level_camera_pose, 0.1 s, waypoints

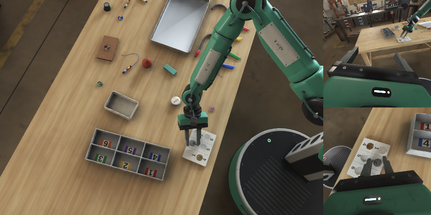R 187 1192 285, 9 71 -70, -99 0 -13, 33. L 515 973 -175, -90 21 39, 44 31 84, 110. Base. Camera 1945, 5 94 34, 100 -5 0
R547798321509571430401500487033 L629743206410521539544531584110 B500500500

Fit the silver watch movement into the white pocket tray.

R547797321508571430401499488044
